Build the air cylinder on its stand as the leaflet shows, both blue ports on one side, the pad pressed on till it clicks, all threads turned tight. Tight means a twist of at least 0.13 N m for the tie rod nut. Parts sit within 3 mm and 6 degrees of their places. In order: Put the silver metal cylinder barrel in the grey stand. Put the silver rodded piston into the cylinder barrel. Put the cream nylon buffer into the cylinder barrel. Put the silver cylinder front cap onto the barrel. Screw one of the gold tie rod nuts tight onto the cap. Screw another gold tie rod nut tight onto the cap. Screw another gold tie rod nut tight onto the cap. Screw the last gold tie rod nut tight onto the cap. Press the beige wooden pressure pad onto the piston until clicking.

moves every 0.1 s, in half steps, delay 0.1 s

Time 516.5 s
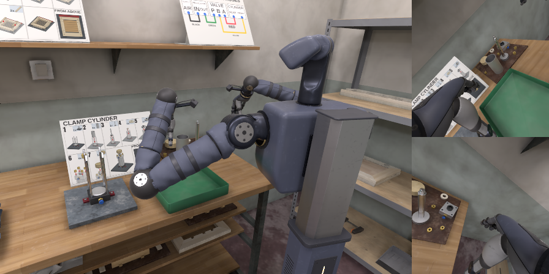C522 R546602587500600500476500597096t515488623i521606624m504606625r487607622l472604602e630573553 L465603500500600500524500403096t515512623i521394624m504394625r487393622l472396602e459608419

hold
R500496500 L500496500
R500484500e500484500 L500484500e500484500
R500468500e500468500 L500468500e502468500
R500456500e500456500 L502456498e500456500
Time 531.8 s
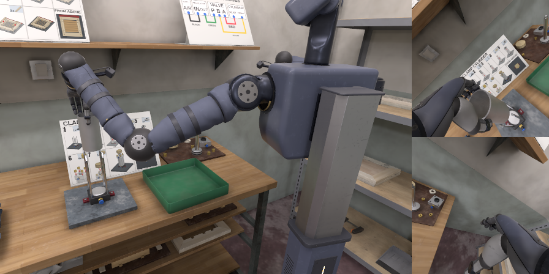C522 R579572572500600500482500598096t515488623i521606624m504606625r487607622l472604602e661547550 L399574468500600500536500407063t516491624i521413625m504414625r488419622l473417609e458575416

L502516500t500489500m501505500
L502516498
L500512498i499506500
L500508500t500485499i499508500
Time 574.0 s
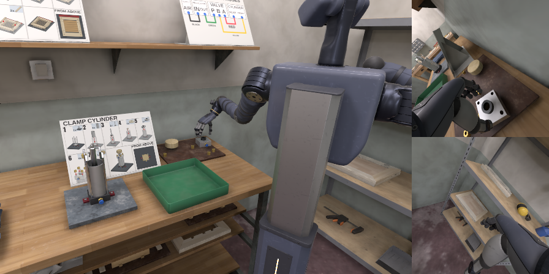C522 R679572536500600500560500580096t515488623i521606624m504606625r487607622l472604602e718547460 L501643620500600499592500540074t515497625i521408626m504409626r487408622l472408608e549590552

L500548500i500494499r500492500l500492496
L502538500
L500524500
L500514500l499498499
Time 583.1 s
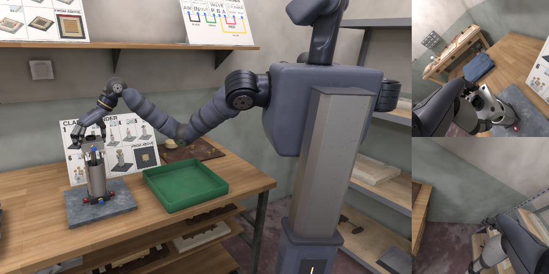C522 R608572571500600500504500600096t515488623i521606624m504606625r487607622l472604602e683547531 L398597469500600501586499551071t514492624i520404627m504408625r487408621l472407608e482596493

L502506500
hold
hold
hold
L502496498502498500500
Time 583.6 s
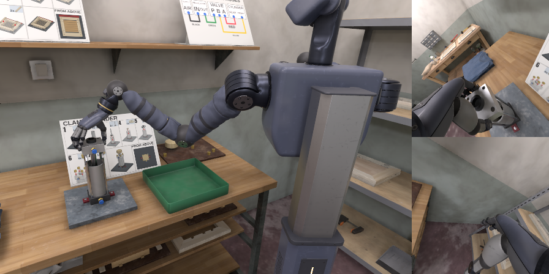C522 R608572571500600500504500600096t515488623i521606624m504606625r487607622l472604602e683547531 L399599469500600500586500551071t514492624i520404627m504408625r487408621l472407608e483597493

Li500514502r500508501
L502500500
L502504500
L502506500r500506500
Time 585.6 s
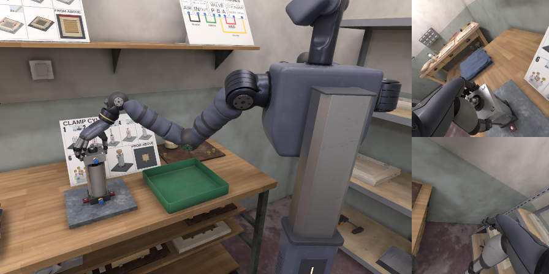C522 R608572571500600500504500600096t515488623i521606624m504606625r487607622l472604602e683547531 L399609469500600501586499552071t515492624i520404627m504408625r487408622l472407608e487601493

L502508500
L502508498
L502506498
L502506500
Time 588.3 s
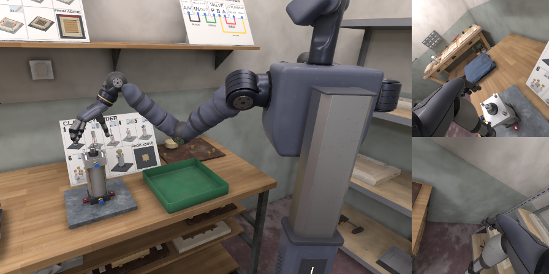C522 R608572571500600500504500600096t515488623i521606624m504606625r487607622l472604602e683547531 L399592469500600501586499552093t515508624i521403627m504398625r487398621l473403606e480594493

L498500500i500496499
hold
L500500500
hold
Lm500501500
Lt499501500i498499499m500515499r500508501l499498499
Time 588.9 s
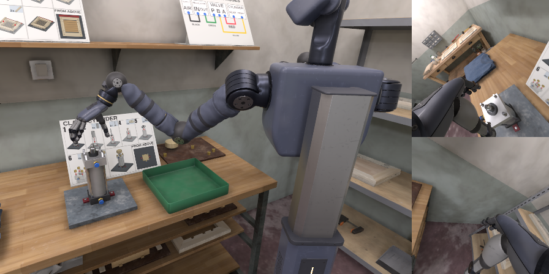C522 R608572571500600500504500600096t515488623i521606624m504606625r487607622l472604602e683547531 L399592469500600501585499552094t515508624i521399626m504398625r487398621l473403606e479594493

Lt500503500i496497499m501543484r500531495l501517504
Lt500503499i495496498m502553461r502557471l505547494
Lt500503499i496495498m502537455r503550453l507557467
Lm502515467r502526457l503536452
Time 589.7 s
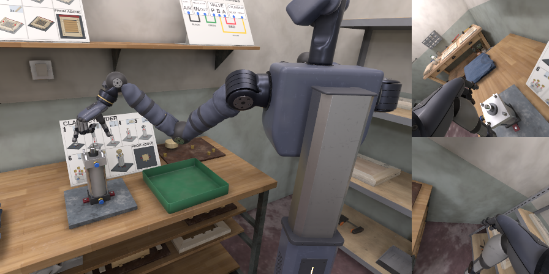C522 R608572571500600500504500600096t515488623i521606624m504606625r487607622l472604602e683547531 L399592469500600501585499552071t515512623i515397624m506457575r490460571l478462562e480594493

Lr500500498
Lr500500498
Lr500500498
L506492504500502500500t500487501i500508500r500499497l501500500
L513480513500506500500t500483501i500511500
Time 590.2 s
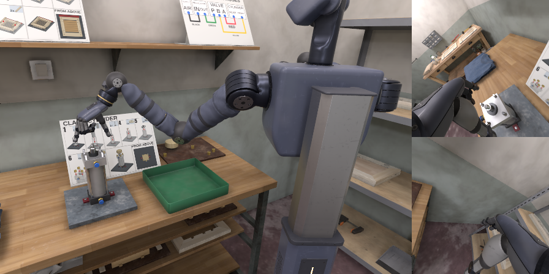C522 R608572571500600500504500600096t515488623i521606624m504606625r487607622l472604602e683547531 L399592469500600501586499552069t515512623i515398625m506457574r490460568l478461560e480594493

L529478529500512500500t500485501i500511500
L548486550500520500500t500487500i500511500e534506534
L563498567500528500500t500486500i500513500e557508555
L570508575500532500500t500487500i500512500e575504568
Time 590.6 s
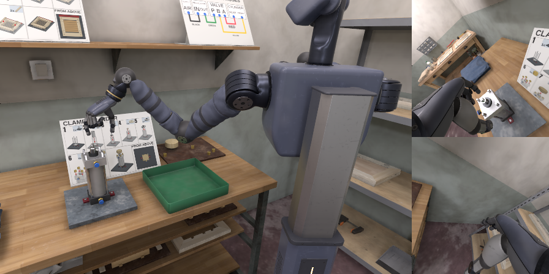C522 R608572570500600500504500600096t515488623i521606624m504606625r487607622l472604602e683547531 L407588477500600501591499541041t515491624i515414626m506457574r490460566l479461560e483595497

L574516578500534500500t500489500i500512500e581510554
L574520578500534500500t500491500i500511500
L572524576500532498500t500493500i500505500
L570528575500532498500t500498500i500504500
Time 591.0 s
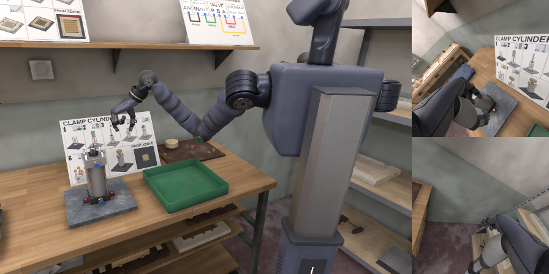C522 R608572571500600500504500600096t515488623i521606624m504606625r487607622l472604602e683547531 L423592495500600501599500517020t515478624i515429626m506457574r490460566l479461560e500597508

L570530575500534500500t500499499i500504499
L570530575500534500500t501489497i501514497m500500498r500500498l500500498
L570528575500534498500t500495499i500505499m500499500r500500499l500500499e567526485
L570530575500534498500t501489498i501509498m500500498r500500498l500499498e559530475
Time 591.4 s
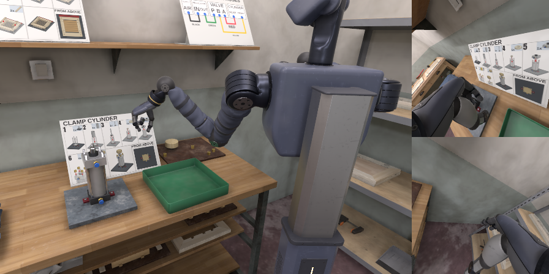C522 R608572571500600500504500600096t515488623i521606624m504606625r487607622l472604602e683547531 L438598512500600501600500491008t515470623i516438624m506457573r490460565l479461559e518603509

L570532575500534500500t500505502i499493502m500500501r500500501l500500501e546538458
L570532575500532500500e527544441
L570532575502532498500e509542432
L570534575502534498500e497536434
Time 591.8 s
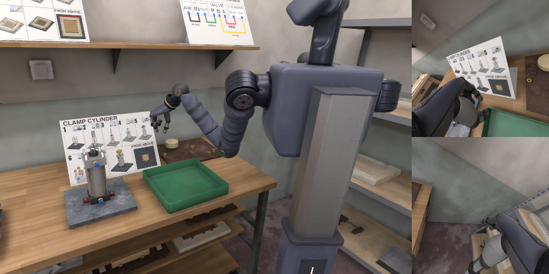C522 R608572571500600500504500600096t515488623i521606624m504606625r487607622l472604602e683547531 L454605529500600500594500466013t515473624i515434625m506457574r490460566l478461559e528611500

L569536573500534498500e497528446
L568534575500534498500e494520456
L568532577502534500500e488516463
L568534575502534500500e472514465
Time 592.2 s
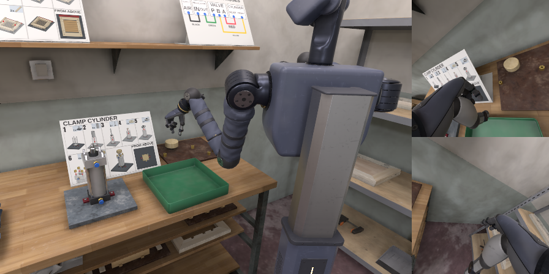C522 R608572571500600500504500600096t515488623i521606624m504606625r487607622l472604602e683547531 L470613545500600499582499443015t515474625i515433626m506457574r490460566l478461559e528617488

L568536575502534500500e456510468
L569536573500532500500e445502475
L569538573500532498500e441494485
L566538575502534498500e438488495
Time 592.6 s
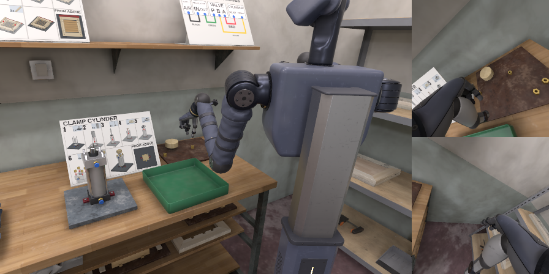C522 R608572571500600500504500600096t515488623i521606624m504606625r487607622l472604602e683547531 L486621562500600499565499424015t515474625i515433626m506457574r490460566l478461559e520619482

L564540575502534500500e454488508
L565540573502534500500e485488523
L565540573502532498500e507490530
L565544573502532498500e508488534
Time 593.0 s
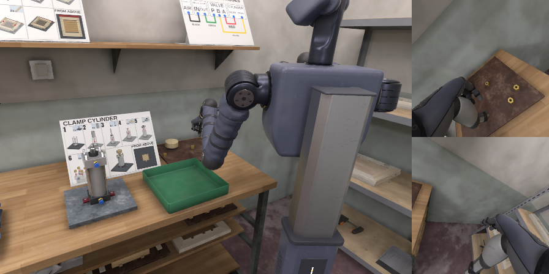C522 R608572571500600500504500600096t515488623i521606624m504606625r487607622l472604602e683547531 L501630578500600499544499410015t515474625i515433626m506457574r490460566l478461559e511617483

L559544567502530500500e488484531
L547542556502526500500e487484529
L534538544502520500500e499488524
L524536533502514500500
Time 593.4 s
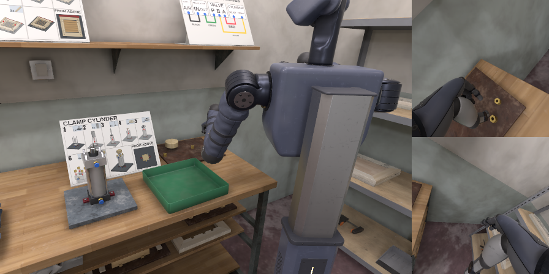C522 R608572571500600500504500600096t515488623i521606624m504606625r487607622l472604602e683547531 L513640591500600499523499403015t515474625i515432626m506457574r490460566l478461559e511614491

L515530523502508500500
L508522510
L502512504502502500500
hold
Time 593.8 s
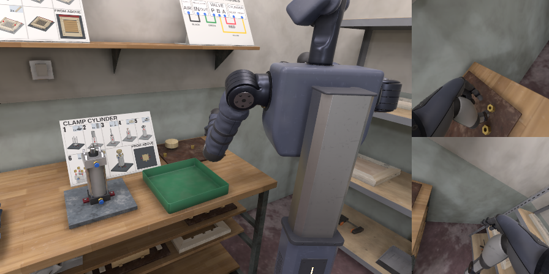C522 R608572571500600500504500600096t515488623i521606624m504606625r487607622l472604602e683547531 L517646595500600499518499402015t515474625i515432626m506457574r490460566l478461559e513613493

hold
hold
hold
hold
L500516500
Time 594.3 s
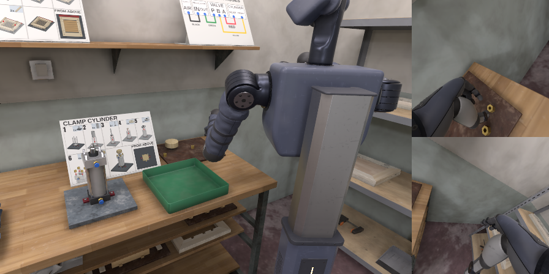C522 R608572571500600500504500600096t515488623i521606624m504606625r487607622l472604602e683547531 L516646595500600500518500402015t515474625i515432626m506457574r490460566l478461559e513613493

L500532498
L502540498
L502540500
L500530500
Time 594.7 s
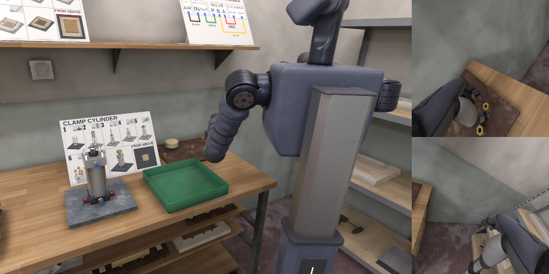C522 R608572571500600500504500600096t515488623i521606624m504606625r487607622l472604602e683547531 L517653595500600500517500402015t515474625i515432626m506457574r490460566l478461559e513614492

L500518500
L500508500
hold
hold
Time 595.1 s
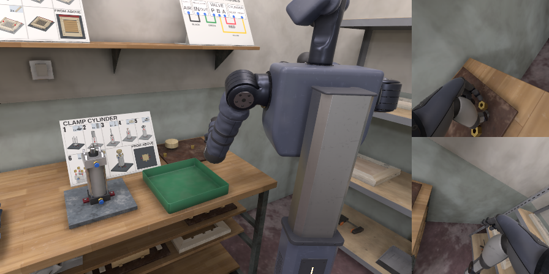C522 R608572571500600500504500600096t515488623i521606624m504606625r487607622l472604602e683547531 L517657595500600500518500402015t515474625i515432626m506457574r490460566l478461559e514614492

Lt500494500i500505500
Lt500493500i500506500
Li500506500
Lt500495500i501507500
Li501505500
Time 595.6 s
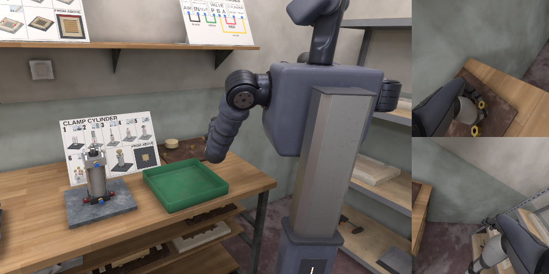C522 R608572571500600500504500600096t515488623i521606624m504606625r487607622l472604602e683547531 L517657595500600500518500402006t515468625i515438626m506457574r490460566l478461559e514614492

Lt500495498i501506498
Lt500490496i501509496m500500497r500500497l501499498
Lt501486495i502513495
Li502512496m500500497r500500497l501499497
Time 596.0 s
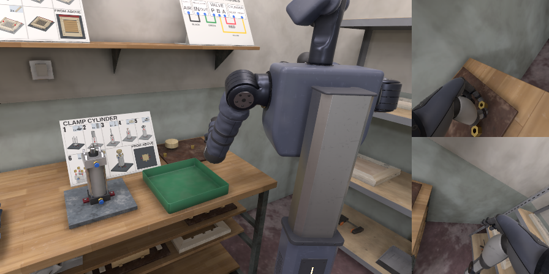C522 R608572571500600500504500600096t515488623i521606624m504606625r487607622l472604602e683547531 L517657595500600500518500402004t515467624i516440625m506456572r490460564l479460558e514614492

Lm500500497r500500497
Lm500500497l500500498
Lm500500497r500500497l500500498
hold
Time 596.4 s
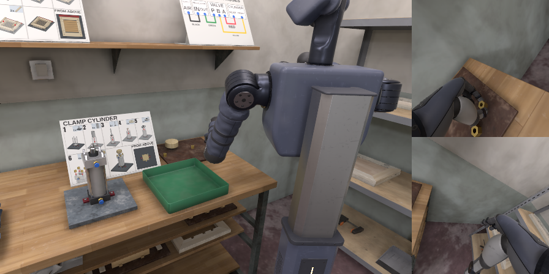C522 R608572571500600500504500600096t515488623i521606624m504606625r487607622l472604602e683547531 L517657595500600500518500402004t515467624i516440625m506456568r490460561l479460555e514614492

Lt502487496m500500497r500499497l500499498
hold
L498496498m500500497r500499497l500499498
L496482496
L492466490500502500500m500499498r500499498l500499498
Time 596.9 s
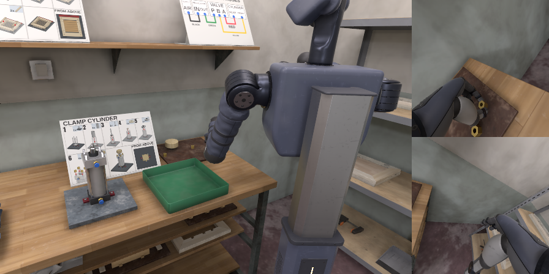C522 R608572571500600500504500600096t515488623i521606624m504606625r487607622l472604602e683547531 L517656595500600500518500402004t515467624i516440625m507456565r490459558l478459553e514614492

L477450473500504500500
L460442454500504500500
L447444437500506500500
L441448429498508500500
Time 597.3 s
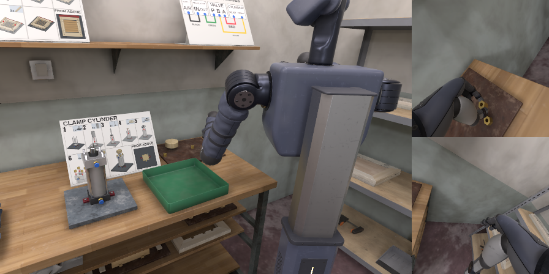C522 R608572571500600500504500600096t515488623i521606624m504606625r487607622l472604602e683547531 L512646590500600500516500401004t516467624i516440625m507455563r490458556l478458551e509615487

L438452425498508500500
L436454425498508500500
L436456425498508498500
L436458423500506498500
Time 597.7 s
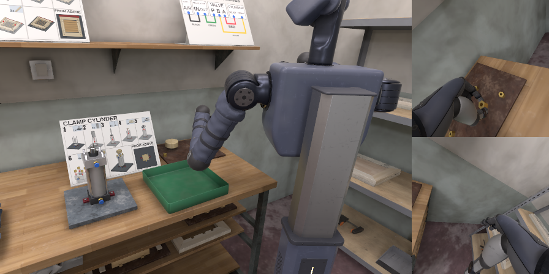C522 R608572571500600500504500600096t515488623i521606624m504606625r487607622l472604602e683547531 L498635573500600500510500400004t516467624i516440625m507455563r490458556l478458551e496614474

L434462421500506500500
L434464423498508500500
L434464423498508500500
L434464423500508500500
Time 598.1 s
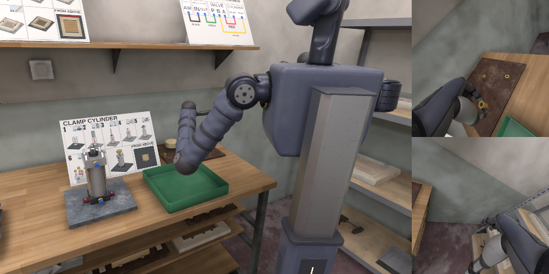C522 R608572571500600500504500600096t515488623i521606624m504606625r487607622l472604602e683547531 L484627556500600500504500400004t516467624i516440625m507455563r490458556l478458551e485610460

L434464423500506500500e477480439
L434466421498506500500e483482443
L434468421498508500500e485480445
L434466423498508500500e488478449
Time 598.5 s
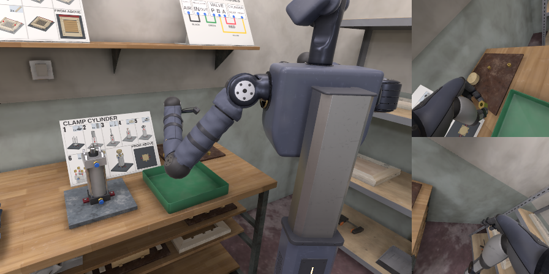C522 R608572571500600500504500600096t515488623i521606624m504606625r487607622l472604602e683547531 L469619539500600500499500400004t516467624i516440626m507455563r490458556l478458551e480606445

L434466423498506500500e492480456
L434468421498506500500
L434468421500508500500
L434468423500508500500
